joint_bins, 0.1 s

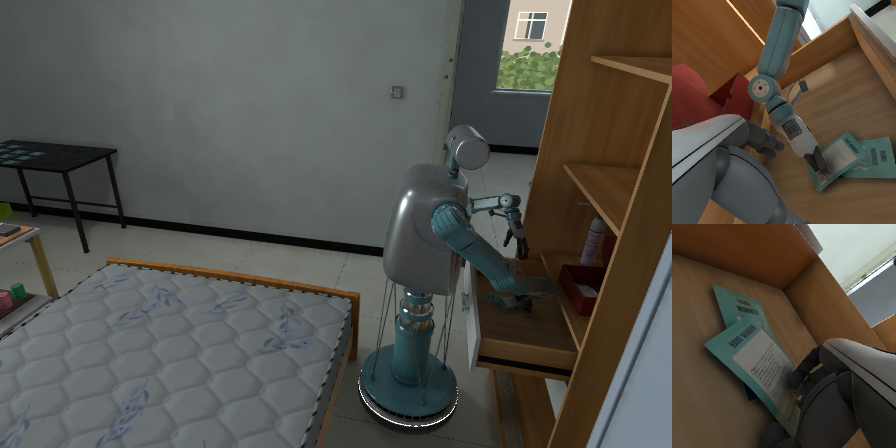R joints 54 -4 -73 39 94 -53 -93, 443 92 0, 6 14 -99, -37 92 11, 27, tips 16 18 107, 16 76 107, 6 43 74. L joints 16 44 -11 127 67 -82 -24, 390 214 202, 0 0 -100, -47 88 0, 96, tips 15 12 123, 21 -106 124, 4 -106 125. Torso joints 283. Base. Camera -20 -1565 1118, -19 88 -44, 98 22 1

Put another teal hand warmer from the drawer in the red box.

129 127 125 126 132 129 127 55 129 130 128 129 126 128 128 128 128 128 128 128 128 128 128 128 255 128 128 128 128 128 128 128 128 128 128 128 128 128
